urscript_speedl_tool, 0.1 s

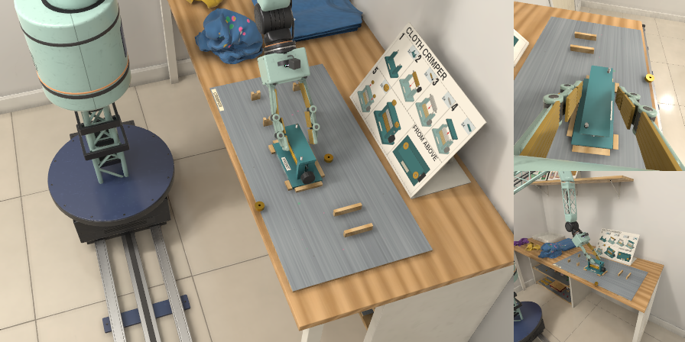R 135 1275 1146, 22 71 -67, -95 0 -32, 68. Base. Camera 1385, 1 78 63, 100 -2 0

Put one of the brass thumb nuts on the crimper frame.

speedl(in_tool([0.061, 0.000, -0.060, 0.00, 0.00, 0.00]), a=5)
rq_move(182)
set_base([0.000, 0.000, 0.00])
